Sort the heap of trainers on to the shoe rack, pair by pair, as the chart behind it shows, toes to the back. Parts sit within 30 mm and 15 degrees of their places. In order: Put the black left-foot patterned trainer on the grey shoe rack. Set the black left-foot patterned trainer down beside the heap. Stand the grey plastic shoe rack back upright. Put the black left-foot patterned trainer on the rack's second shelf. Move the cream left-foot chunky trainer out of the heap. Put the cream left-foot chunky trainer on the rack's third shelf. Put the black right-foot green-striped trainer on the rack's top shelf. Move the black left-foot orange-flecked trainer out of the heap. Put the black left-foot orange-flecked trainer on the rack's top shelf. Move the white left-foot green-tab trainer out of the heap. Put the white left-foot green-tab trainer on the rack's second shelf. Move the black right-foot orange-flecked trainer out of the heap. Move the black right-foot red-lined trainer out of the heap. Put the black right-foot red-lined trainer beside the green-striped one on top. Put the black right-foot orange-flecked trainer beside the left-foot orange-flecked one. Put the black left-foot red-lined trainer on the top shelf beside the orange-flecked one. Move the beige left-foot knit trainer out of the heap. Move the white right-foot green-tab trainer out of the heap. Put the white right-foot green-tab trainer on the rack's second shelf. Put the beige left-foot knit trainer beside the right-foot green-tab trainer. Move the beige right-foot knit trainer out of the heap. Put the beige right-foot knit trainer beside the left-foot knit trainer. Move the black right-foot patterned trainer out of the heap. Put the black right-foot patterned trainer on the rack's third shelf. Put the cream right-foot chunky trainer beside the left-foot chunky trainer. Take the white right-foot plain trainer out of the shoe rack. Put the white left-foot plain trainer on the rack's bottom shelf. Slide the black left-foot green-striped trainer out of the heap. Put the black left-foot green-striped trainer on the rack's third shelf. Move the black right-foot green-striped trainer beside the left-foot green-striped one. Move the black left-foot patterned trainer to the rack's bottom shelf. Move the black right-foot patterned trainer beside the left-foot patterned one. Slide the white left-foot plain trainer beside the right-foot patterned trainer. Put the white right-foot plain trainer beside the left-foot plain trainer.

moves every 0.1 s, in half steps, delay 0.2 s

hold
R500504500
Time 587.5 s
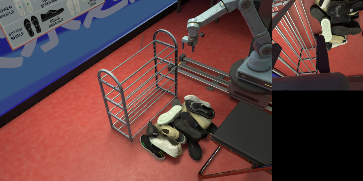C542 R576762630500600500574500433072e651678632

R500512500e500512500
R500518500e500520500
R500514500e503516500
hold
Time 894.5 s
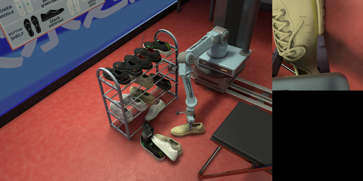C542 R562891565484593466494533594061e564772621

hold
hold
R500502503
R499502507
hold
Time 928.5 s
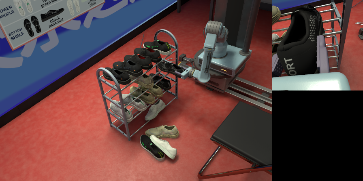C542 R551792626431509572572498570053e603711614

R438500562
R441502560e455498528
R449504551
R462508538500500500500
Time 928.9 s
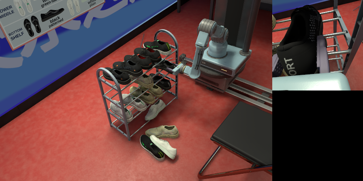C542 R537792640431509572572498570053e594710620

R480516520499500499500
R493524507497500497516
R499518501
hold
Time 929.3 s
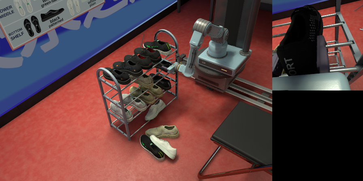C542 R532795645431511572572497570056e589712622

hold
hold
R503500503
R504500504
hold
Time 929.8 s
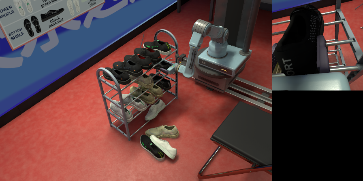C542 R532796645431511571572497570069e588713622

hold
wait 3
R503498500
hold
hold
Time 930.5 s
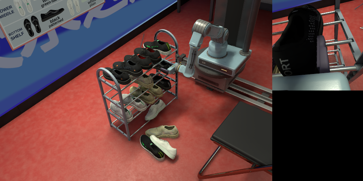C542 R533796646431511572572497570069e588712622

hold
R517498483
R535494465
R549492448
R552498439500498500503e537498477
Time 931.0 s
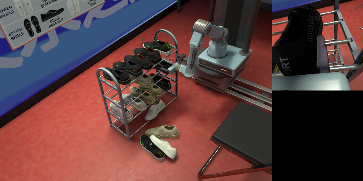C542 R535796643431511571572497570069e592712620

R544522431499492499500e524518470
R530552425499486496500
R514576421497482494500
R505590418496478493500
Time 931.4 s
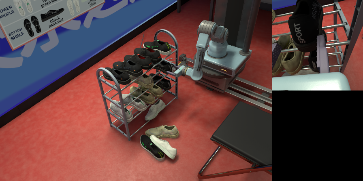C542 R545798629428513568569497573072e597716614

R503598418494476492500
R501600419494474492500
R498600419496474493500e500584466
R498600419496474493500e499586470
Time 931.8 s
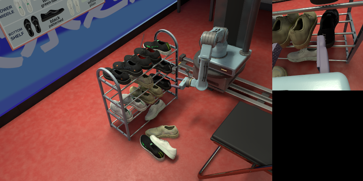C542 R546815614420518557558496582072e598728606

R498602422494474492500
R498602422494474492500
R497604424496474493500
R497602424496476493500
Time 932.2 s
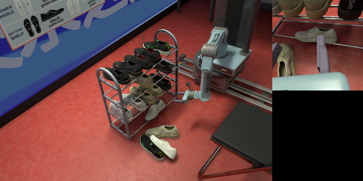C542 R546840595411525539539497592072e600752598

R497602424496478493500e506596492
R498602422494478494500e501604499
R498600425494478494500
R497596429496480493500
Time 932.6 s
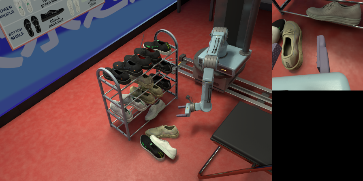C542 R546862578407530523523498597072e601773595

R497576443497484494500
R499556459497490497500
R500528477499494499500
hold
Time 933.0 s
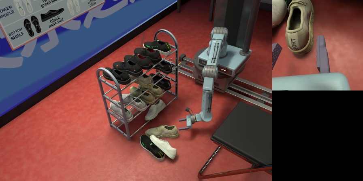C542 R546879566407534512512499599072e603789596

hold
hold
R476508499
R453516496
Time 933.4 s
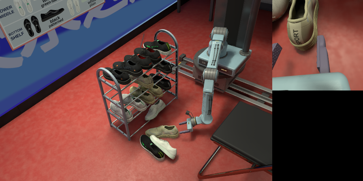C542 R546882563407534509510500600072e604794597

R443520500
R446518503
R453514504
R460512503
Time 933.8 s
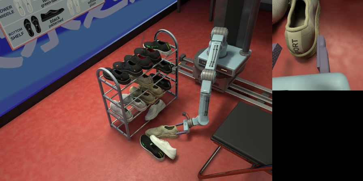C542 R536885563407534509510500600072e600801601

R466512503
R469512503500500500492
R480508497
R493502490500500500480
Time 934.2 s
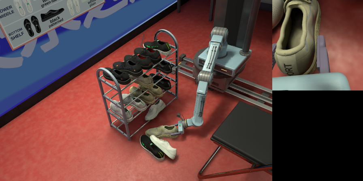C542 R528888564407534509510500600072e597807605

R497502492
R500502492
hold
R500502497500500500490
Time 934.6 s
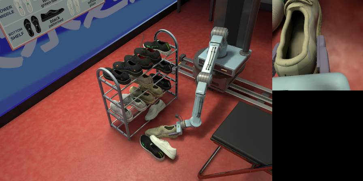C542 R526888562407534510510500599063e597810606

R500502500500500500490
R500492500500500500490
R500476500500500500490
R501456499500500503500
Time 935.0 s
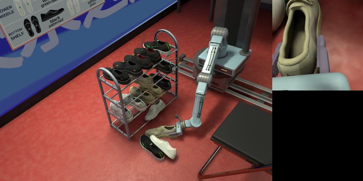C542 R526888562406534510511500599058e598811607

R504442499500500506500e490430479
R504436499500500508500
R506434500500500508500
R506440500501500507500
